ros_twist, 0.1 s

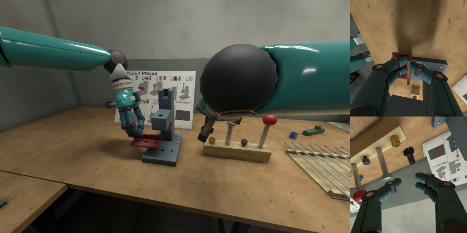R 539 -42 155, 87 -10 -48, 26 92 28, 29, tips 0 -23 145, 12 22 146, -12 22 146. L 513 207 75, -16 -28 -95, 99 -2 -16, 0, tips 0 9 145, 12 -7 146, -12 -8 147. Base. Head 11 23. Camera 194 18 284, 90 17 -39, 19 -98 0

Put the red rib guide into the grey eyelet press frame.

right_twist: {linear: {x: 0.000, y: 0.000, z: 0.000}, angular: {x: 0.00, y: 0.00, z: 0.00}}
right_gripper: {position: 0.029}
right_thumb: {thumb_x: 0.000, thumb_y: 0.000, thumb_z: 0.000}
right_index: {index_x: 0.000, index_y: 0.000, index_z: 0.000}
right_middle: {middle_x: 0.000, middle_y: 0.000, middle_z: 0.000}
left_twist: {linear: {x: 0.030, y: -0.099, z: -0.026}, angular: {x: -0.06, y: 0.00, z: -0.01}}
left_gripper: {position: 0.000}
left_thumb: {thumb_x: 0.000, thumb_y: 0.000, thumb_z: 0.000}
left_index: {index_x: 0.000, index_y: 0.000, index_z: 0.000}
left_middle: {middle_x: 0.000, middle_y: 0.000, middle_z: 0.000}
cmd_vel: {linear: {x: 0.000, y: 0.000}, angular: {z: 0.00}}
head: {pan: 0.00, tilt: 0.00}
